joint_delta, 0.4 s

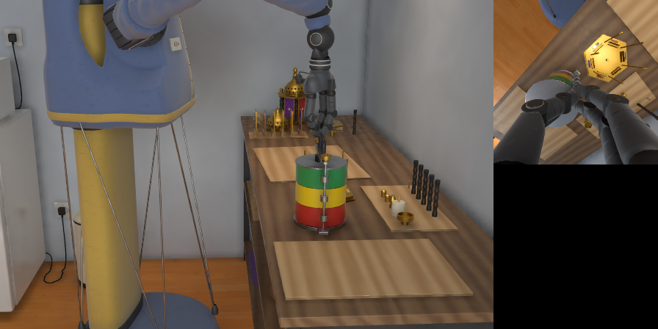R joints 118 47 -118 123 -74 11 107, 643 -262 254, 1 0 -100, 56 83 1, 0, tips 0 -5 175, 15 4 176, -15 3 177. Torso joints 745. Base. Camera 753 -2024 677, -17 94 -29, 98 18 0

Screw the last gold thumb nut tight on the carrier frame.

R513494479495515508050501t500501497i500502499m500501498
